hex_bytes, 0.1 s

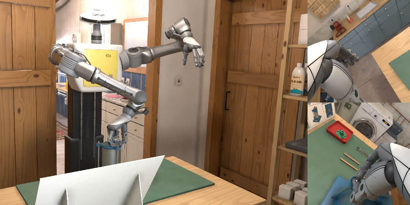R -145 442 1433, 1 100 0, -82 1 -57, 0, tips 18 39 122, 19 63 124, 7 48 68, -11 46 60. L 202 73 1782, 0 100 0, -56 0 83, 104, tips 9 10 133, 25 -112 135, 7 -113 135, -11 -113 131. Base. Camera 626, 1 16 99, 100 -4 0

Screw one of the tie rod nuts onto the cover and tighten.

7FD7FC8047F87F8A9FFFF8008008008008008008008008008008008008017FB802800800800000800800800800800800800800800800800800800800800
